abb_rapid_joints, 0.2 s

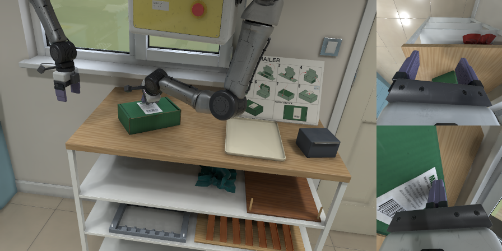R joints -9 -5 -68 92 -28 -56 -63, 200 214 93, 48 47 -75, 53 52 67, 0. L joints -48 99 -49 126 -14 -31 18, 31 480 137, 0 1 -100, 100 0 0, 80. Torso joints 699. Base. Camera -961 -282 659, 85 22 -48, 28 -96 6
T_ROB_R: MoveAbsJ [-8.7,-5.5,-68.1,92.4,-28.2,-55.9,-62.6], vmax, fine, tool0;
T_ROB_R: g_MoveTo 0.0;
T_ROB_L: MoveAbsJ [-48.0,99.2,-48.7,125.8,-14.3,-30.7,18.4], vmax, fine, tool0;
T_ROB_L: g_MoveTo 80.1;
Set_torso [699.2];
Set_base [0.0,0.0,0.0];

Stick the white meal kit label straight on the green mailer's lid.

T_ROB_R: MoveAbsJ [-8.7,-5.3,-68.0,91.0,-28.7,-54.3,-61.7], vmax, fine, tool0;
T_ROB_R: g_MoveTo 0.3;
T_ROB_L: MoveAbsJ [-48.1,99.3,-48.7,125.7,-14.3,-30.7,18.4], vmax, fine, tool0;
Set_base [0.0,0.1,0.0];
